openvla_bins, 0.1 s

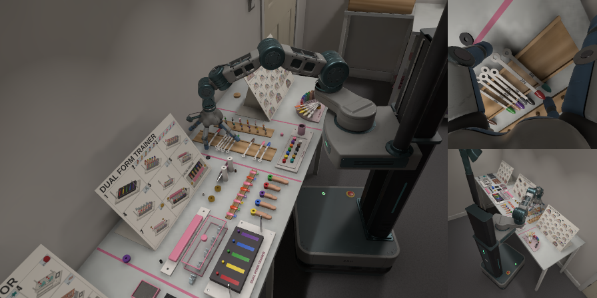R -47 -61 1409, 10 73 68, 41 -65 64, 132, tips 0 -76 157, 122 0 140, 0 75 157, -122 0 140. Base. Camera 1721, -10 -73 -68

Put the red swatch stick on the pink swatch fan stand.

128 125 124 128 128 128 206 128 128 128 128 128 128 128 128 128 128 128 128 128 128 128
